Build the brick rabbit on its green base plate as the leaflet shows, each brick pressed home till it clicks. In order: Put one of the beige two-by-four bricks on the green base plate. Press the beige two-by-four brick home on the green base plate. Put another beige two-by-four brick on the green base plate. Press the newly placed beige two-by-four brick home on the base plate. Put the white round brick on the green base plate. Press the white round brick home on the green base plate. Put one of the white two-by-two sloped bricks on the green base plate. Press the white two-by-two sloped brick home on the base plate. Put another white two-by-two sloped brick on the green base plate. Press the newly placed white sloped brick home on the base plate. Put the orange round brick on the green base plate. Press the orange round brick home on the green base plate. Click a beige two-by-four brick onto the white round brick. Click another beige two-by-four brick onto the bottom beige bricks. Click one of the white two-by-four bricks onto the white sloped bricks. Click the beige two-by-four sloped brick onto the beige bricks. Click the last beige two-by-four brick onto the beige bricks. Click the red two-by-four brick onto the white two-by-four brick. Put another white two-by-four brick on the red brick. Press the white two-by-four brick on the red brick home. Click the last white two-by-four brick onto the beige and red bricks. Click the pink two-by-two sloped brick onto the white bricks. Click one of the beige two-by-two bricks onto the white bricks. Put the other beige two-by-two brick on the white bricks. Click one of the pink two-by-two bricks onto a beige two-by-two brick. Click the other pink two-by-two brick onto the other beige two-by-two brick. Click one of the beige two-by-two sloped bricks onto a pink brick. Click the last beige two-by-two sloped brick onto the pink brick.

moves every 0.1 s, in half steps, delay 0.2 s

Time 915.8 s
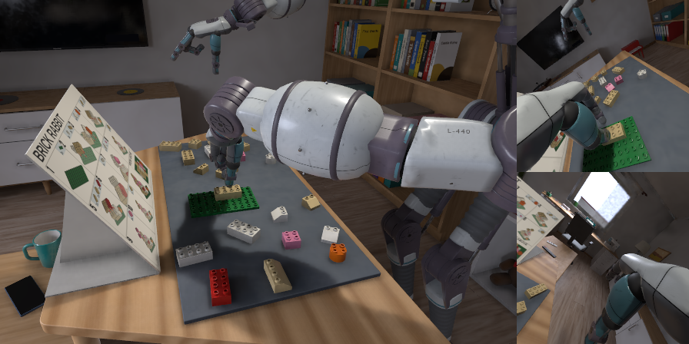C528 R448555546463593506409465477085t521486652i522629653m508554593e571488631 L483599432497600509540509409003t521459653i524425655m508446593e590547348

R460504478498512503500e474596465
R464506478499514502500e474596460
R467508477498514499500e472590455
R468510475498512499500e474588451
R472512476497512496500e476584448
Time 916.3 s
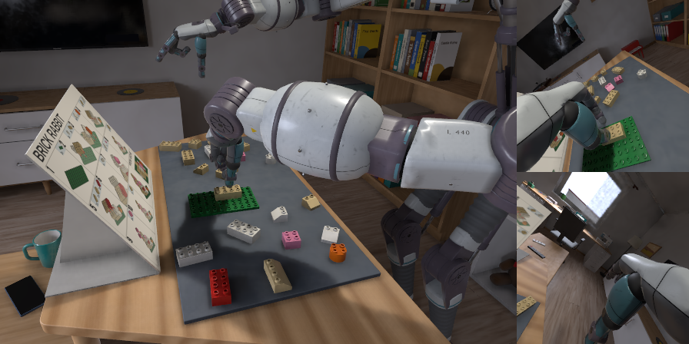C528 R437556541462592509408463488085t521486652i522629653m508554593e564512623 L483599432497600509540509409003t521459653i524425655m508446593e590547348

R475514475498512495500e476582443
R478512474497512494500e477576442
R484518471497510494500e479574438
R487520470496508491500e479568438
R488518468496508491500e480564436
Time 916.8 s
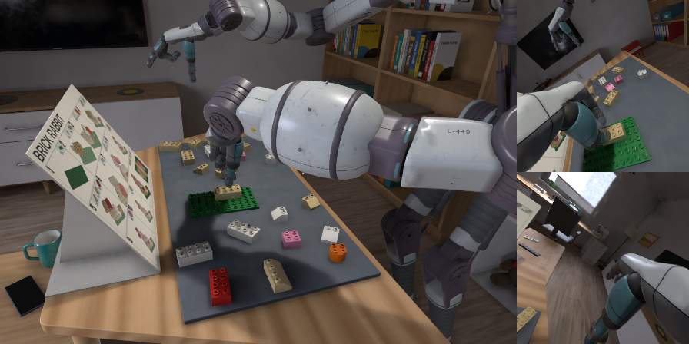C528 R430559535467594509405467498085t521486652i522629653m508554593e558533610 L483599432497600509540509409003t521459653i524425655m508446593e590547348

R491520467497508489500e480560434
R495520468497508489500e481554435
R497520469497506489500e483548436
R499520465495504488500e485544437
R502520464496504486500e487542438
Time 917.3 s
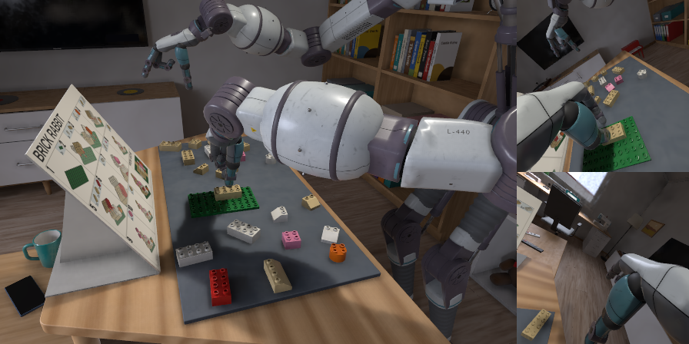C528 R428564527477597508403476506085t521486652i522629653m508554593e553548594 L483599432497600509540509409003t521459653i524425655m508446593e590547348

R502520467496504486500e487536440
R503518465497502489500e488534443
R504516468497502489500e491528447
R506516469497502489500e491526449
R505514471497502489500e491522454
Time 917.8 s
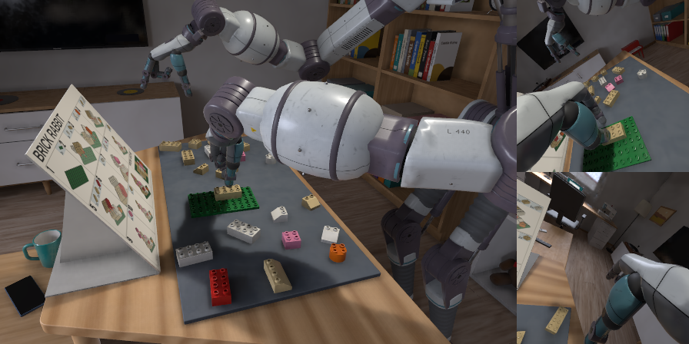C528 R429569518487599504401487509085t521486652i522629653m508554593e550558579 L483599432497600509540509409003t521459653i524425655m508446593e590547348

R507516472499500490500e494520458
R505512475498500492500e495516463
R505506478497500494500e497512469
R506508481497500494500e497512473
R505506482498500495500e497510476
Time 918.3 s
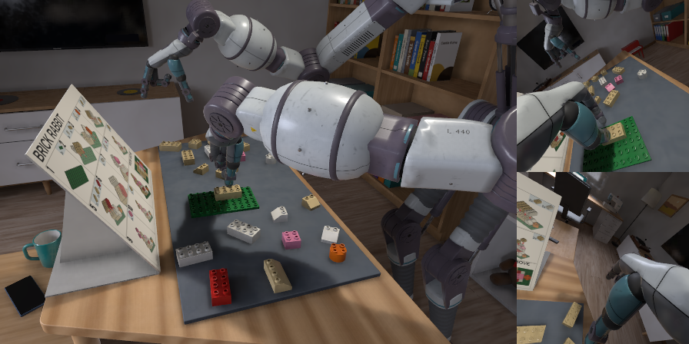C528 R431572511496600501401496510085t521486652i522629653m508554593e548564567 L483599432497600509540509409003t521459653i524425655m508446593e590547348

R504506489500500496500e496506482
R502502492e498504487
R502504497499500497500
hold
hold
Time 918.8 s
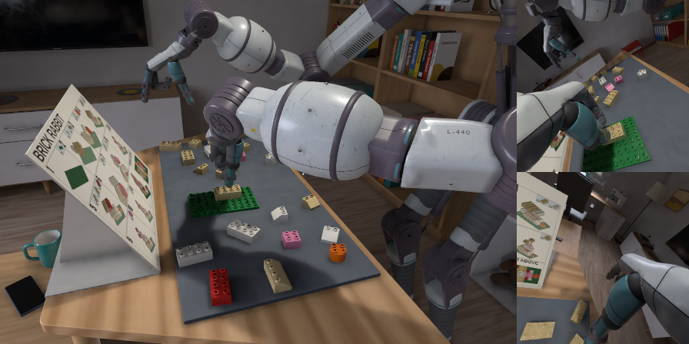C528 R432573507500600500400500510085t521486652i522629653m508554593e547566562 L483599432497600509540509409003t521459653i524425655m508446593e590547348

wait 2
R500506500t500503501i500490502 L510492490500496500500
R500512500t500507501i500486502 L522484478498492499500
R501518498t500510501i500485501 L535478462498488499500
R501522498t500510500i500488500 L547476453498484499500e552482447
R500526500501500503500t500510500i500495500 L562476438498480499500
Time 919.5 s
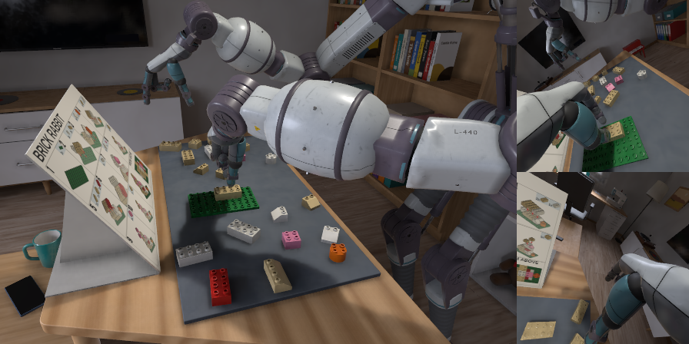C528 R432575507500600500400500510078t522489653i522620654m508554593e547567562 L485597430497600508542509410003t521459653i524425655m508446593e592546346

R500530500t500510500i500495500 L570474427498476499500
R502534501t500506500i500496500 L576476421499474497500
R502538501t500505500 L579476420499474497500
R500542500t500505500 L579476420499474497500
R500544500t500506500i500494500m500500499 L579478420499474497500
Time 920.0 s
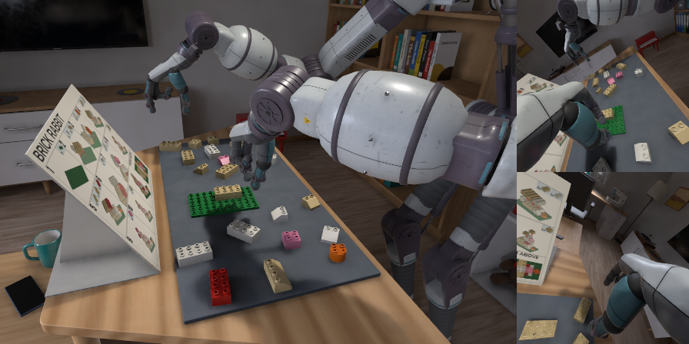C528 R432582507499600500400499510056t522505653i522607654m508554593e550569562 L500591414496600506558507419003t521459653i524425655m508446593e611542330

R500544500t500501500i500499500m500500499 L577478419497474496500e603452447
R502540501t500501500i500501500m500500501 L579478420497474496500e601444451
R500534500m500500501 L577476419498474499500
R501532498 L579478420499474497500
R501526498 L579478420499474497500
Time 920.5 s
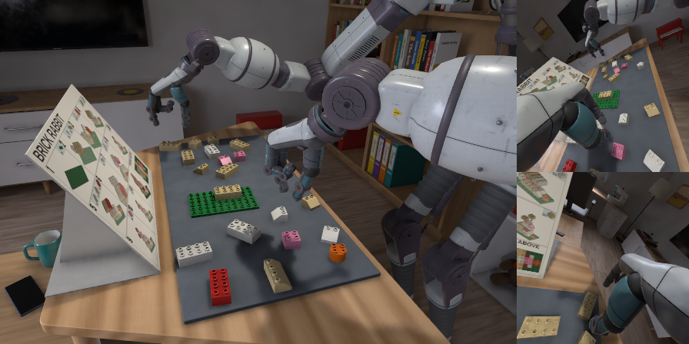C528 R432592507499600500400499510049t522510653i522604654m508554592e554572562 L520585393496600504576505435003t521459653i524425655m508446593e637531316

R502524501 L577476419499472497500
R501520503501500503500 L579478420497472496500
R500514500 L577476419497474496500
R500508500 L575478423499474497500
L572480423499476497500
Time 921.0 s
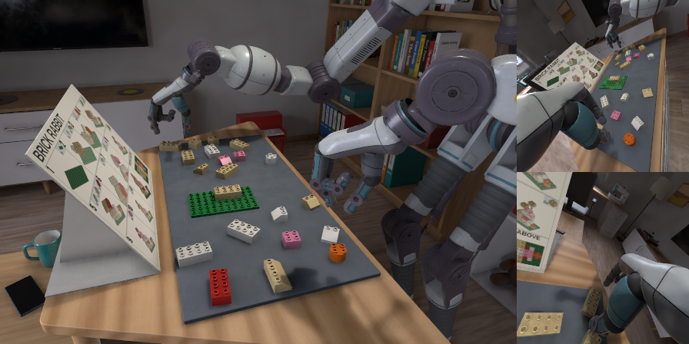C528 R432599507499600500400499510049t522510653i522605654m508554593e556573561 L540579373497600502589503455003t521459653i524425655m508446593e664513308

L565484433499478497500
L554484443499482497500
L541488459499486497500
L529492468499490497500
L516496484499494497500
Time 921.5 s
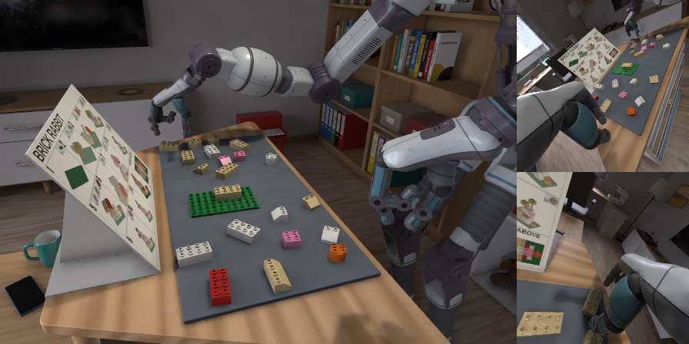C528 R432600507498600500400498510049t522510653i522605654m508554593e557574561 L557574355498600501596502473003t521459653i524425655m508446593e685489306

hold
hold
hold
R492506493
R488514489
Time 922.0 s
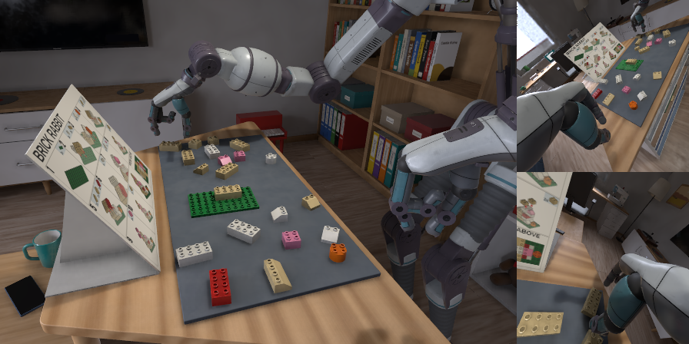C528 R432600507498600500400498510049t522510653i522605654m508554593e557574561 L561573351500600500598500478003t521459653i524425655m508446593e688483307

R490530490
R496540495
R501540498
R500528500500500500500
R502522501
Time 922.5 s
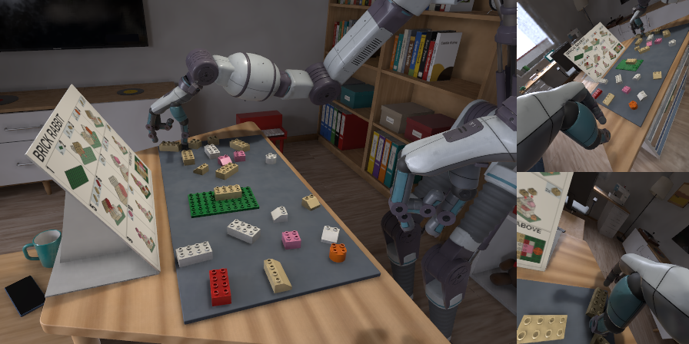C528 R430607505498600500400498510049t522510653i522605654m508554593e557575559 L561573351500600500598500478003t521459653i524425655m508446593e688483307

R500518500
R500514500
R500512500
hold
hold
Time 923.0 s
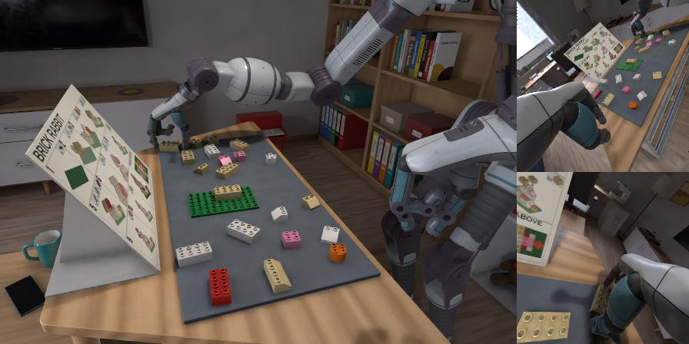C528 R430610505499600500400499510050t521510653i522605654m508554593e557575558 L561573351500600500598500478003t521459653i524425655m508446593e688483307

hold
R500502500
R502494501t500503500i500498500
R500492500t500506500i500494500
hold
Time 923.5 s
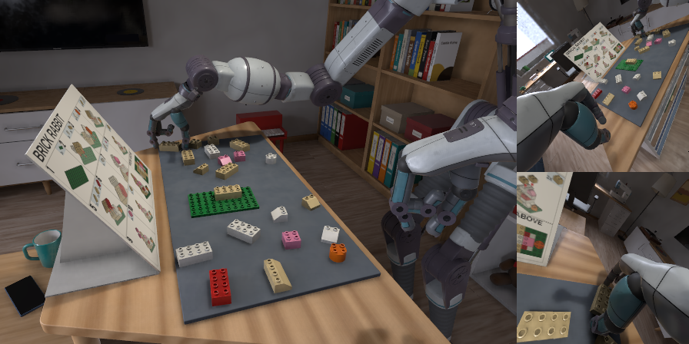C528 R430610505500600500400500510049t521510653i522605654m508554593e557575558 L561573351500600500598500478003t521459653i524425655m508446593e688483307

Rt500505500i500495500
Rt500504500i500495500
Rt500504500i500495500
Rm500500499
Rt501516498i502485498m500500497
Rt502527496i503474496m500499496
Rt503531494i504471494m500500496
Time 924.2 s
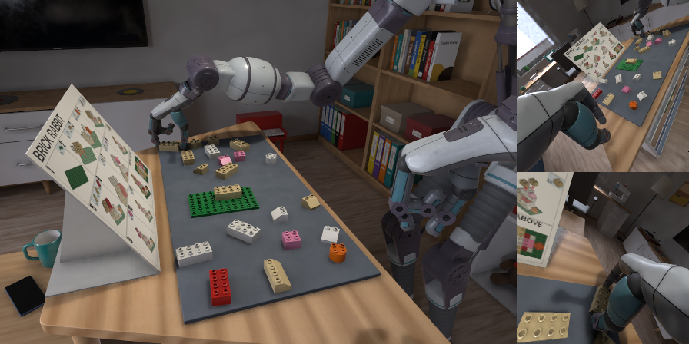C528 R430609505499600500400499510039t521517653i521597655m508554593e557575558 L561573351500600500598500478003t521459653i524425655m508446593e688483307

Rt502532494i504469494m500500496
Ri504469493m500500496
Rm500500496
Rt503532493m500500496
hold
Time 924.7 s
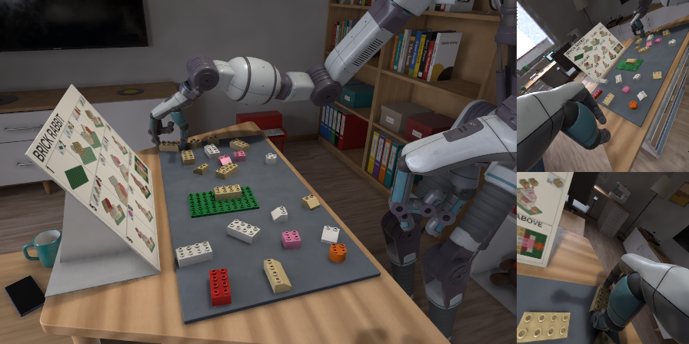C528 R430609505499600500400499510036t521519653i521596654m508554587e557575558 L561573351500600500598500478003t521459653i524425655m508446593e688483307

Rm500500496
R501492498
R503476495500498500500
R511464483m500501498
R525464463500496500500e498498499
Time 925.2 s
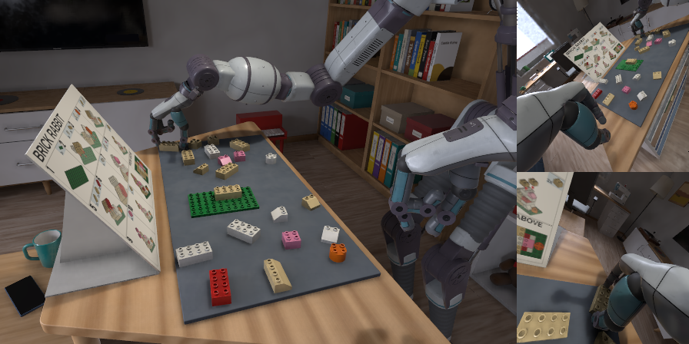C528 R430608505499600500400499510036t521519653i521596654m509554581e557575558 L561573351500600500598500478003t521459653i524425655m508446593e688483307

R540470440500492500500
R551476425501490498500
R560484412499490497500
R562490409500490500500
R564494405500488500500
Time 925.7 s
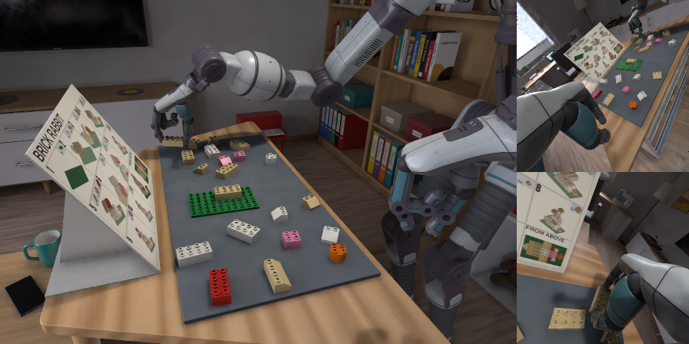C528 R439600492498600500400498504036t521519653i521596654m509555579e558577555 L561573351500600500598500478003t521459653i524425655m508446593e688483307

R564496405501488498500
R564496405499488497500e508514465
R564498405498488499500
R563498407500488500500
R564498405501488498500
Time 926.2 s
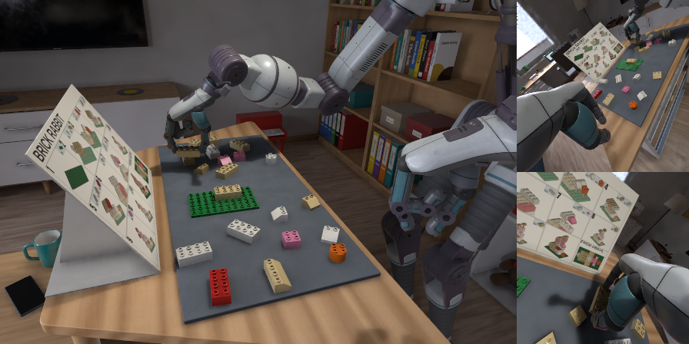C528 R455598469498600500400498494036t521519653i521596654m509555579e562582546 L561573351500600500598500478003t521459653i524425655m508446593e688483307

R562498404501488498500
R562500404498488499500
R563500407498488499500e507512454
R562500409499488497500e507508454
R557500417501490498500e506508456
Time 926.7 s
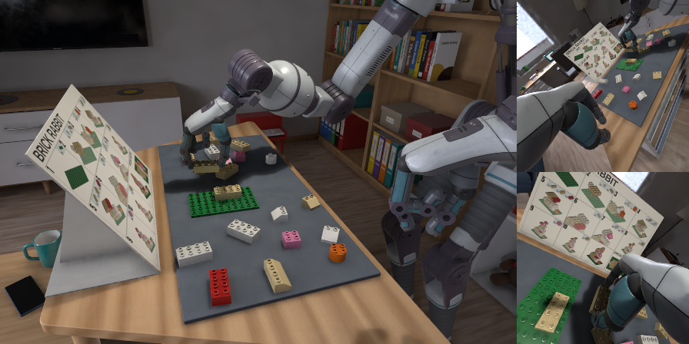C528 R470598447498600500401498485036t521519653i521596654m509555579e564585536 L561573351500600500598500478003t521459653i524425655m508446593e688483307

R550506427500490500500
R538514443
R527514460498496499500
R518512476498496499500
R508508490
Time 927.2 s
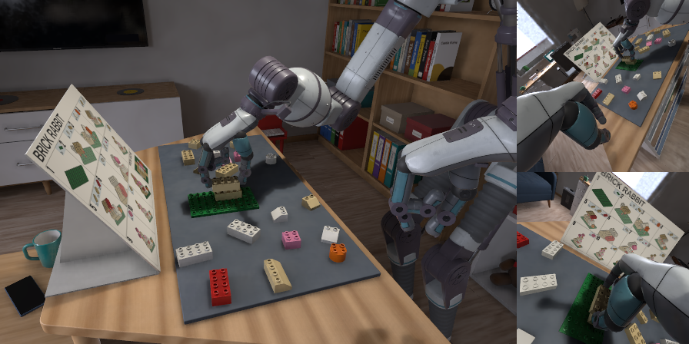C528 R484600426498600500403499476036t521519653i521596654m509555579e567587524 L561573351500600500598500478003t521459653i524425655m508446593e688483307

hold
hold
R500500500
R500502500
R501510498502498501500
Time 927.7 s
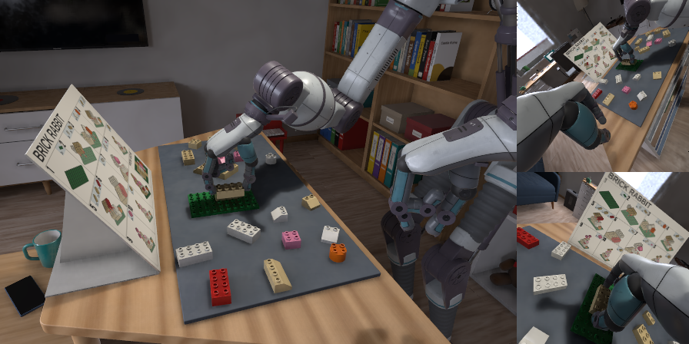C528 R485601424499600500403499475036t521519653i521596654m509555579e568588524 L561573351500600500598500478003t521459653i524425655m508446593e688483307

R503520499
R502526501502498501500
R501524503
R501516503
R503508504
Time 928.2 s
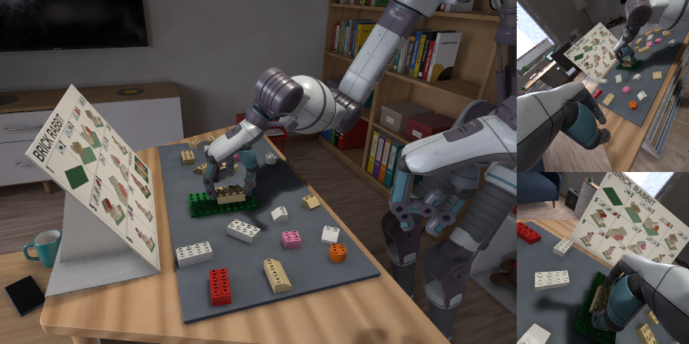C528 R486605424498600501404499474036t521519653i521596654m509555579e569588525 L561573351500600500598500478003t521459653i524425655m508446593e688483307

hold
R501502503
R495502502
R493504501
R496504503
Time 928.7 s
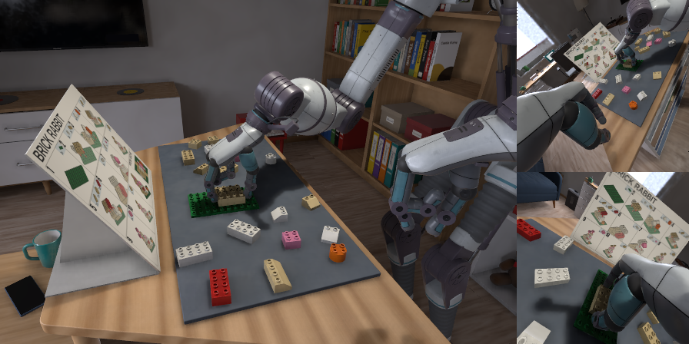C528 R486606425498600501404498473036t521519653i521596654m509555579e569589526 L561573351500600500598500478003t521459653i524425655m508446593e688483307

R503502502
R499502502
R496502500t501531493
hold
R500504500
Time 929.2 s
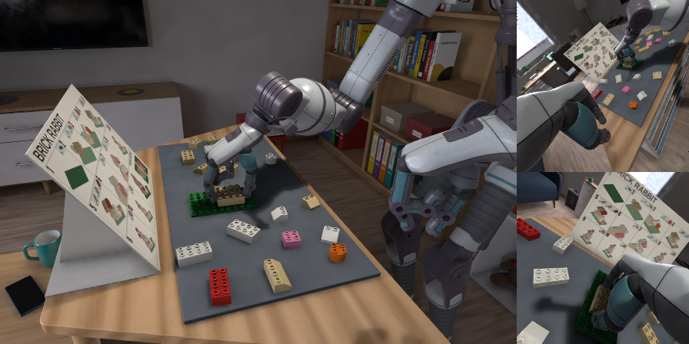C528 R485607425498600501404499473037t521519653i521596654m509555579e569589526 L561573351500600500598500478003t521459653i524425655m508446593e688483307

R500508500 L498500499
R500514500
R500518500
R500522500
R499522502
hold
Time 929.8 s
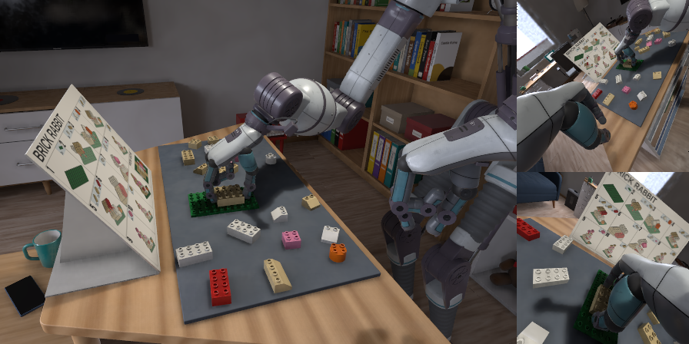C528 R485607425498600500404498474036t521519653i521596654m509555579e570589526 L561573351500600500598500478003t521459653i524425655m508446593e688483307

Rt503532494
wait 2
R500510500t503531494i505470494e496498507
R500502500t502523497i503478497
R500500500t501508499i501492499
Rt499500500i499500500
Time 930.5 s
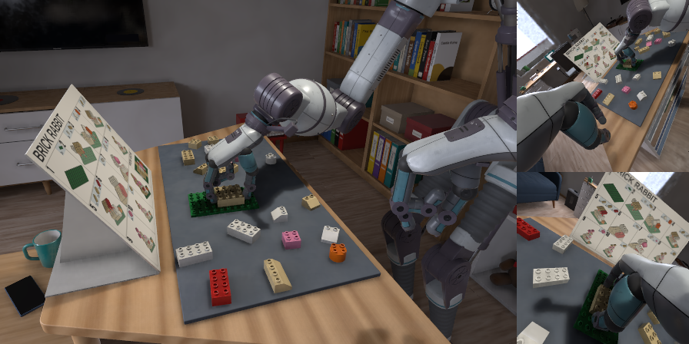C528 R486607425498600500404498474036t521519653i521596654m509555579e569589526 L561573351500600500598500478003t521459653i524425655m508446593e688483307

Rt499500500i500501500
Rt500499500
Ri501500500
Rt500498500i500502500
Rt500493500i500506500m500499504
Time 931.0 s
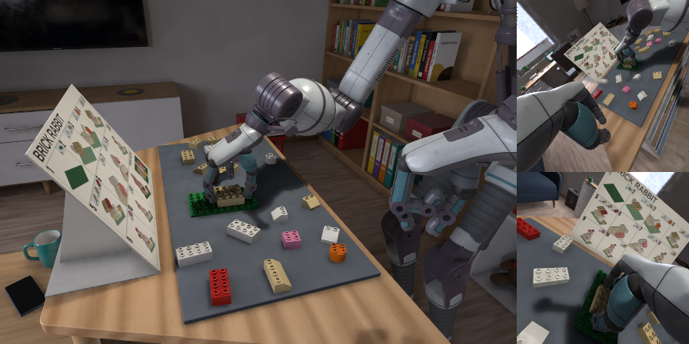C528 R485607425498600501404498473041t521516653i522599655m509555579e569588526 L561573351500600500598500478003t521459653i524425655m508446593e688483307

Rt500493500i500508500m500499508
R500500500t500496500i500504500m500498509
Rm500500508
Rt500501500m500501506
R500498500m500501504
R500488500
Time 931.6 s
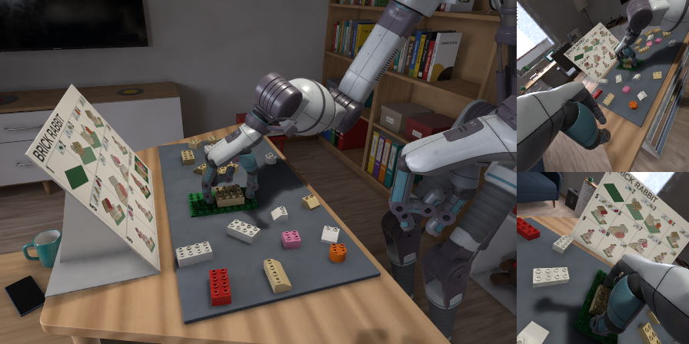C528 R485607425498600501404498473049t521510653i521605655m509553589e569588526 L561573351500600500598500478003t521459653i524425655m508446593e688483307

R500474500t500503500i500498500m500500501
R500464500t500506500i500495500
R500466500t500509500i500491500
R500480500500502500500t500510500i500490500
Rt500511500i500489500
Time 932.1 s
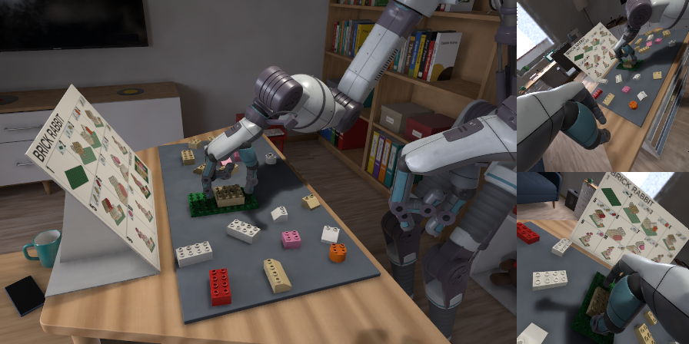C528 R485603425498600500404498473045t521514653i521603655m508554593e568588526 L561573351500600500598500478003t521459653i524425655m508446593e688483307

R500502500499502502500t500510500i501489500
R500502500499502502500t500509500i501489500
Rt500507500i500495500
R502502501500502500500t500502500i500496500
Rt500502500
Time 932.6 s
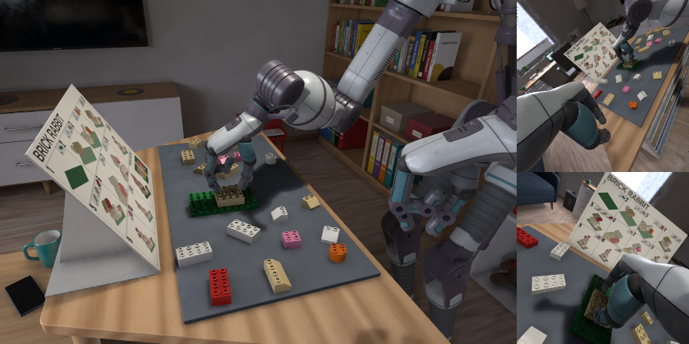C528 R485600425497600500403497475019t521530653i523585655m509554593e568588525 L561573351500600500598500478003t521459653i524425655m508446593e688483307

R500502500499502502500t501503499i501494499m500500499
R500500500499502502500t501500500i500499500m500500501
R503502499t500501500i500498500m500500501
R501502498500502500500t501507499i501494499m500500498
R500502500t500499500i500501500m500500499
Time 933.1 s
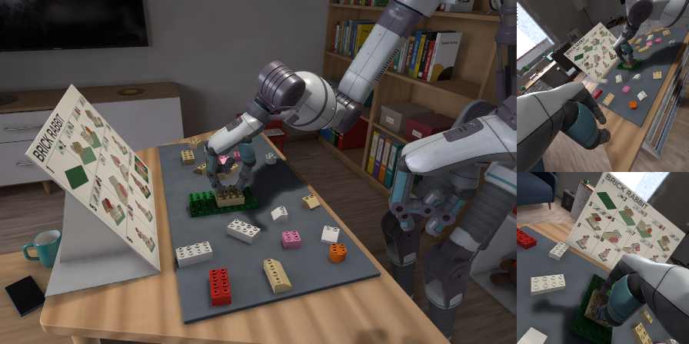C528 R486600425496600500403496476013t521534653i523580654m509554592e568588525 L561573351500600500598500478003t521459653i524425655m508446593e688483307

R500502500t500499501m500500501
R499504502i499505501m500500501
R498506499499500497500m500500501
R498510499500500496500
R498516499501500494500e486494504
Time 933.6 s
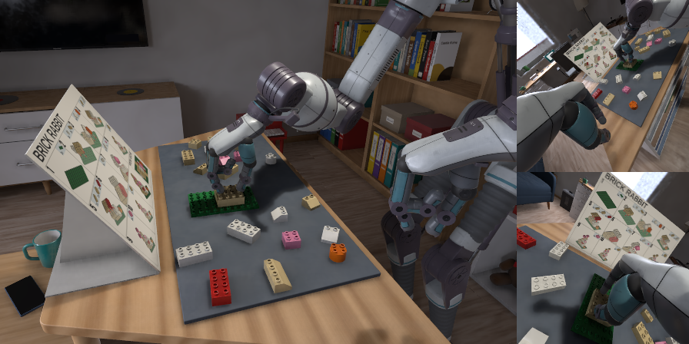C528 R486601425497600500403496477014t521533653i523582655m509554593e569588525 L561573351500600500598500478003t521459653i524425655m508446593e688483307

R498520499502500492500e481490510
R497528501502500492500e486494508
R500534500
R503534499t500501499
hold
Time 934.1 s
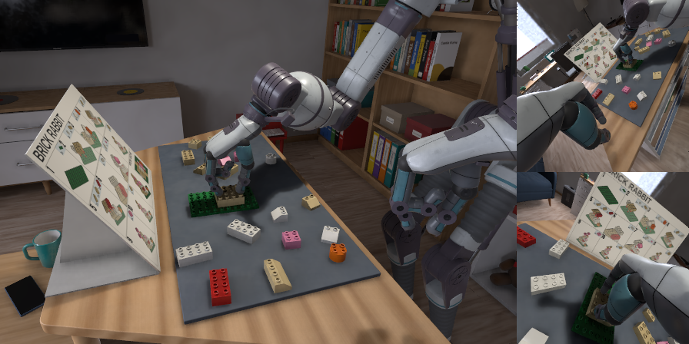C528 R485602425501600500403501478015t521533654i523582655m509554593e565586525 L561572351500600500598500478003t521459653i524425655m508446593e688483307

R503532502500500500500t500502499
R504532505499498506500
R506532506498498512500t501504500i500499500m500500499
R506532506496500516500t501507500i501494499m500500497
R503532502t501508499i501492498m500499496
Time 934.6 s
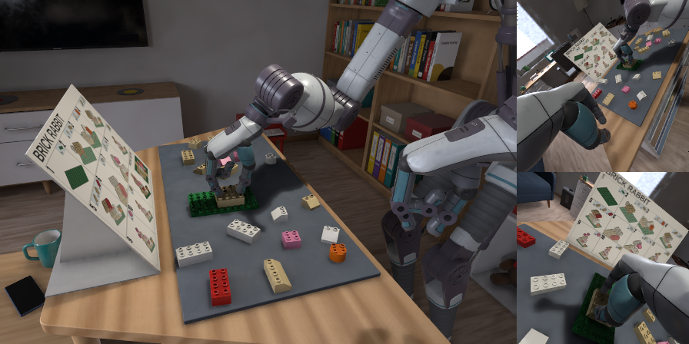C528 R486603425497600499403497477016t521532653i523583655m509554593e566587526 L562573351500600500598500478003t521459653i524425655m508446593e688484307

R498532499t501504500i500496499m500500497
R491518500500500500500t502500500i500501500m500500499
R490502501501500498500t502497501i499505501m500500502
R490486501500500496500t502492501i499510501m500500503
R495474502500498496500t501493501i499509501
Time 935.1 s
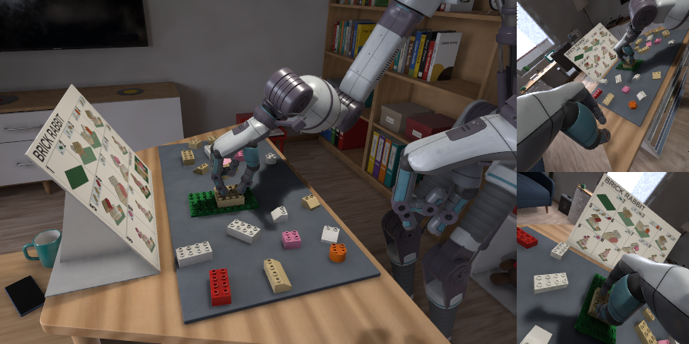C528 R487602425493600498403493478009t520536652i524578654m509554589e569588527 L562573351500600500598500478003t521459653i524425655m508446593e688484307

R497474501t500494501m500500502
Rt500498500
hold
hold
hold
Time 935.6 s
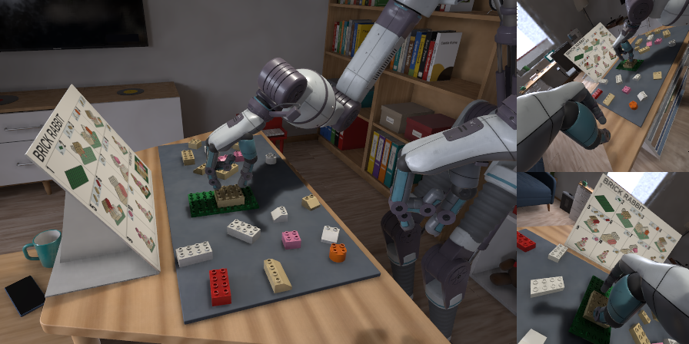C528 R486598425495600499403495477022t521528653i523587655m509554593e566587526 L561572351500600500598500478003t521459653i524425655m508446593e688483307

hold
R501510498501500498500t500501500i500498500
R501518498t500505500i500495500
R499516497i501494499m500500499
R498510499499502497500t500500501i500499500m500501500
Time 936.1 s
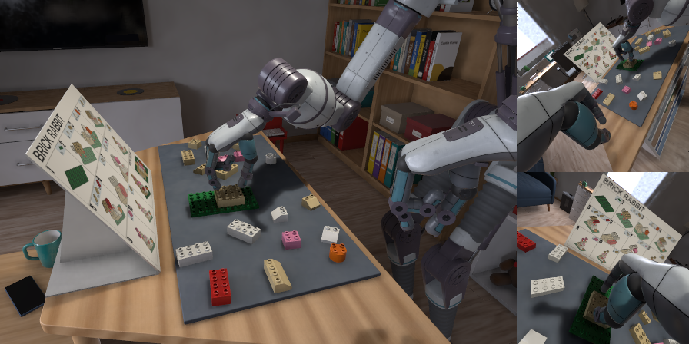C528 R486599425495600499403495477021t521529653i523587655m509554593e567587526 L561573351500600500598500478003t521459653i524425655m508446593e688483307

R498506499500500496500t500501500i500499500
R500512500501500494500t501506499i501494499m500500499
R497516501502500492500t500502500i500499500m499500500e492494498
R497522501503500490500
R497530501503500490500i499504501m500500501
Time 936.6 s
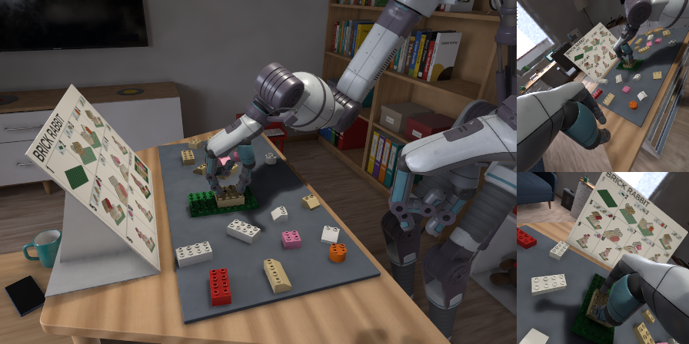C528 R485602424498600499403498477014t522534653i523581654m509555593e567587525 L561573351500600500598500478003t521459653i524425655m508446593e688483307

R500536500503500490500i499505501
R503538499i499507502
R505538498502500497500i499508503
R505538503501500503500i498509503
R506538506501500510500i498510503
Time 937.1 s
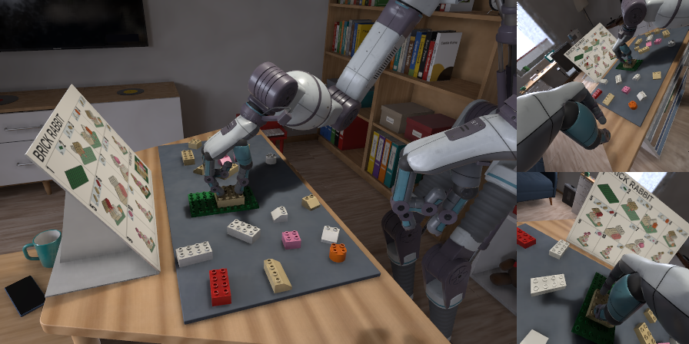C528 R485602424503600500403502478012t521533653i524578653m509554593e565586524 L562573351500600500598500478003t521459653i524425655m508446593e688483307

R508538507499500518500t500499500i498511502
R506540506498500524500i498511502
R503540502i499503500
R499538497502500505500t500494502i500498499
R495524497503500499500t501491502i501496498
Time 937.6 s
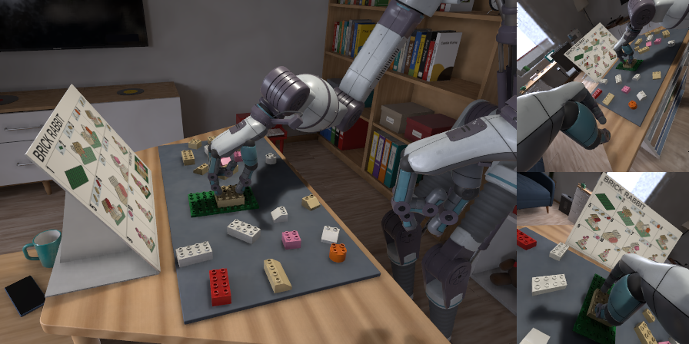C528 R486602425491600497403491478014t521537652i522588656m509554593e570588528 L562573351500600500598500478003t521459653i524425655m508446593e688483307

R493506501504500497500t501489503i500498499
R492490502503500495500t502486503i500502500
R496476500504500493500t501485502e478490490
R497476501t501494500
Rt500502499
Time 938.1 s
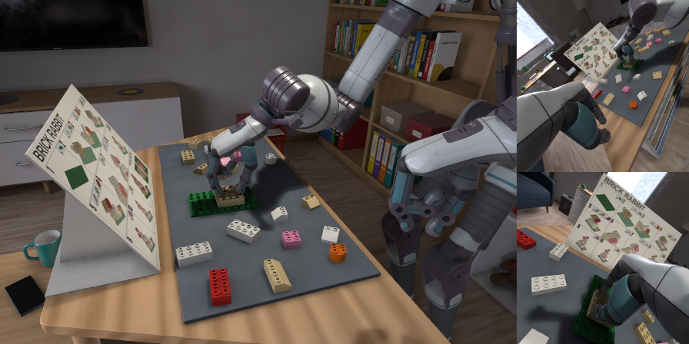C528 R486602424493600498403493477020t521530654i522585655m509554593e569588527 L561573351500600500598500478003t521459653i524425655m508446593e688483307

Rt500505499
hold
Rt499502500
hold
hold
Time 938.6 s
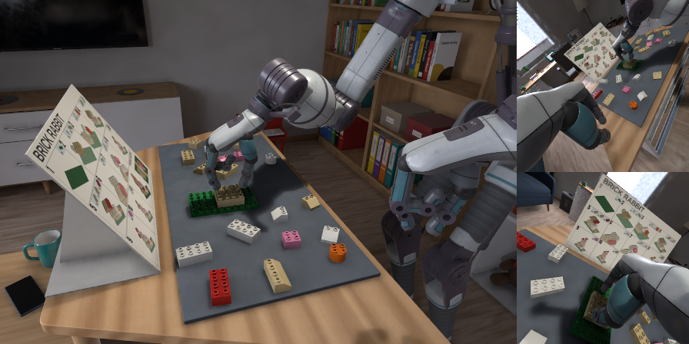C528 R486598425495600499403495477023t522527653i523587655m509554593e566587526 L561572351500600500598500478003t521459653i524425655m508446593e688483307

R502502501t500501500
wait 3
R500512500499500497500t500504500i500496500
R501518498500500496500t500503499i500497499
R501516498t500511498i501489498m500500497
R500508500t500502500i500498500m500500499
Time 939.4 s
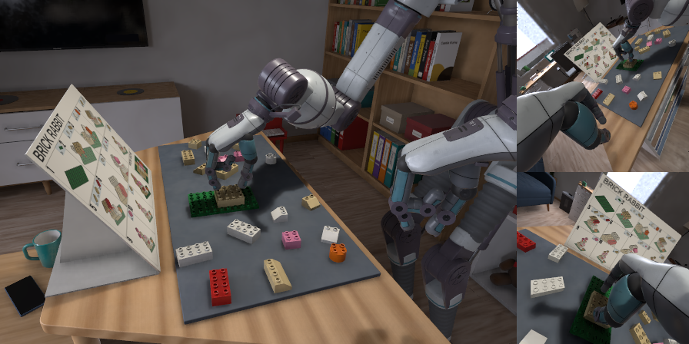C528 R486600425496600499403496477019t522530653i523585655m509554593e567587526 L561573351500600500598500478003t521459653i524425655m508446593e688483307

R500508500501500498500t500503500i500497500
R497512501501500494500t501511497i502489497m500500497
R497516498503500490500t500499500i500499500m500500501
R497522498501500489500i499505501
R498524499500500491500t499492502
